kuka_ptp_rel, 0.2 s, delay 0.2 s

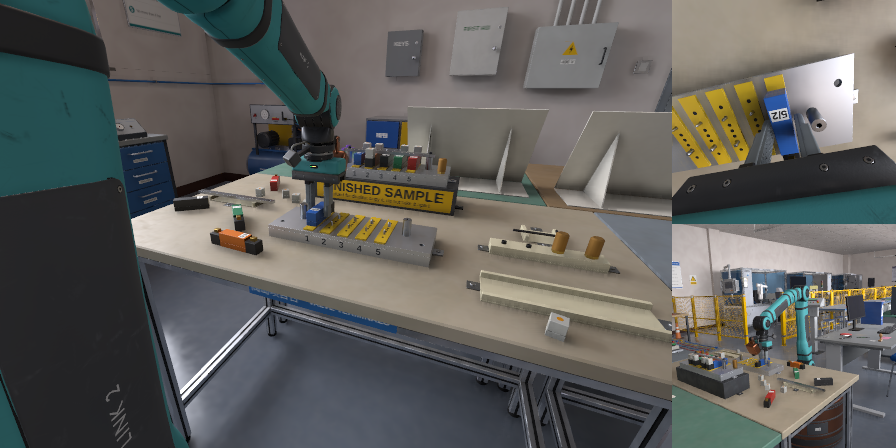R joints -10 0 111 0 69 9, 625 99 857, 0 0 -100, -1 100 0, 29. Base. Camera 24 -192 1107, 85 35 -39, 38 -92 1

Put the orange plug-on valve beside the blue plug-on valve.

PTP_REL {A1 -0.02, A2 -0.62, A3 -2.35, A4 0.00, A5 2.97, A6 0.02}
